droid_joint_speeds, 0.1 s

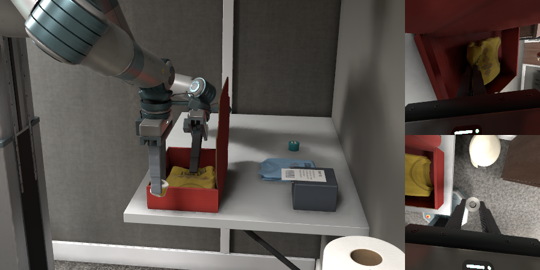R joints 71 54 -113 127 56 -68 83, 400 -269 128, 0 0 -100, -1 -100 0, 35. L joints 10 27 -38 100 62 -66 31, 436 47 32, 0 -67 -75, 0 -75 67, 5. Torso joints 899. Base. Camera 646 -1348 634, -12 94 -33, 99 13 0

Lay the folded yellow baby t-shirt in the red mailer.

[0.00, 0.00, 0.00, 0.00, 0.00, 0.00, 0.00, 0.75, 0.02, 0.02, 0.01, -0.05, 0.15, 0.01, -0.17, 0.86, 0.000, 0.000, 0.000, 0.00]
